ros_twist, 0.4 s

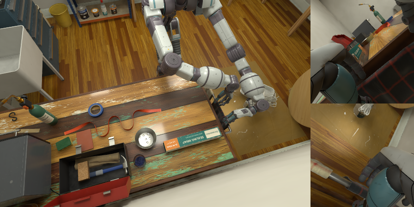R 750 173 -12, 12 -53 -84, 11 85 -52, 45, tips 21 25 153, 30 91 154, 6 91 154. L 921 177 -16, 18 -53 -83, 3 85 -53, 45, tips 21 -25 153, 30 -91 155, 6 -91 155. Base. Camera 1202 -483 1192, -43 12 -90, 26 96 0

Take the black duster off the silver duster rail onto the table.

right_twist: {linear: {x: 0.001, y: -0.001, z: -0.001}, angular: {x: 0.00, y: 0.00, z: 0.00}}
right_gripper: {position: 0.044}
right_thumb: {thumb_x: -0.001, thumb_y: 0.003, thumb_z: 0.000}
right_index: {index_x: 0.000, index_y: -0.003, index_z: 0.000}
right_middle: {middle_x: 0.000, middle_y: -0.004, middle_z: 0.000}
left_twist: {linear: {x: 0.000, y: 0.000, z: -0.004}, angular: {x: 0.00, y: 0.00, z: 0.00}}
left_gripper: {position: 0.042}
left_thumb: {thumb_x: 0.000, thumb_y: -0.005, thumb_z: 0.000}
left_index: {index_x: 0.001, index_y: 0.006, index_z: 0.000}
left_middle: {middle_x: 0.000, middle_y: 0.003, middle_z: 0.001}
cmd_vel: {linear: {x: 0.000, y: 0.000}, angular: {z: 0.000}}
